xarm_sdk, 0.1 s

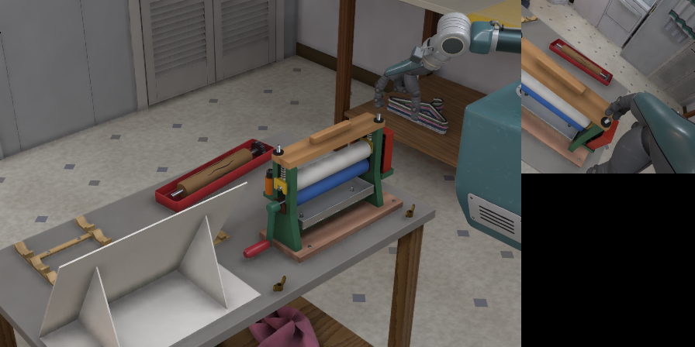R 534 -280 297, -1 7 -100, 100 7 -1, 80, tips 15 -1 125, 24 94 126, 7 95 125, -10 40 66, -21 39 59. Base. Camera -491 1058 1116, 64 -57 -51, -67 -74 -1
arm.set_servo_cartesian([534.4, -279.9, 296.7, -179.5, -4.1, 94.1])
arm.set_gripper_position(708)
arm.move_thumb(15.2, -0.6, 124.7)
arm.move_index(23.5, 93.7, 125.8)
arm.move_middle(6.6, 95.1, 125.5)
arm.move_ring(-9.6, 40.1, 66.0)
arm.move_little(-21.2, 38.9, 59.4)
base.move(0.0, 0.0, 0.0)

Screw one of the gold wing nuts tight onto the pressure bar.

arm.set_servo_cartesian([498.7, -266.2, 266.8, -179.8, -3.3, 95.5])
arm.set_gripper_position(539)
arm.move_thumb(15.2, 9.9, 124.7)
arm.move_index(23.5, 83.1, 125.8)
arm.move_middle(6.6, 83.0, 125.5)
arm.move_little(-21.0, 38.8, 59.4)
base.move(0.2, 0.1, 0.0)
